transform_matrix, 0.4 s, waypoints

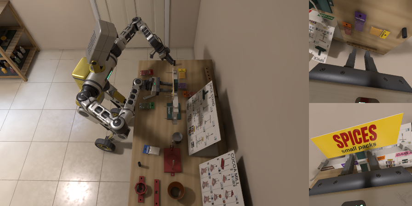R 532 9 295, 94 28 -19, 28 -96 -1, 38. L 465 302 215, 64 0 -77, -19 97 -16, 26. Base. Camera 720 -801 1402, -19 51 -84, 95 30 -4
right matrix: 0.189 0.284 0.940 0.532 0.047 -0.959 0.280 0.009 0.981 -0.009 -0.194 0.295; gripper: 0.038
left matrix: -0.741 -0.194 0.643 0.465 -0.254 0.967 -0.002 0.302 -0.621 -0.165 -0.766 0.215; gripper: 0.026
base: 0.000 0.000 0.000

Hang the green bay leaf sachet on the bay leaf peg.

right matrix: 0.384 0.284 0.879 0.467 0.116 -0.959 0.259 -0.005 0.916 0.002 -0.401 0.312
left matrix: -0.745 -0.194 0.638 0.464 -0.250 0.968 0.003 0.302 -0.618 -0.157 -0.770 0.216
